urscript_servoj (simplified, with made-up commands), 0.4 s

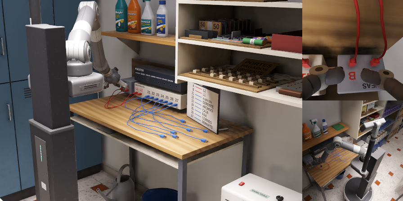R joints -47 57 -2 97 66 -30 -104, 650 434 889, 70 16 -69, -12 99 10, 23, tips 0 -24 157, 30 115 165, 0 23 160, -30 116 164. Torso joints 851. Camera -931 -1674 1544, 63 72 -27, 75 -66 0
servoj([-0.8117, 0.9942, -0.0408, 1.6871, 1.1433, -0.5175, -1.8180])
rq_move(216)
set_thumb([0.000, -0.024, 0.157])
set_index([0.030, 0.115, 0.165])
set_middle([0.000, 0.023, 0.160])
set_ring([-0.030, 0.116, 0.164])
set_torso([0.851])

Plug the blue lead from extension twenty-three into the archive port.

servoj([-0.6836, 0.8734, 0.0457, 1.9617, 0.9953, -0.7189, -1.4365])
rq_move(217)
set_thumb([0.000, -0.025, 0.157])
set_index([0.030, 0.124, 0.157])
set_middle([0.000, 0.022, 0.160])
set_ring([-0.030, 0.123, 0.158])
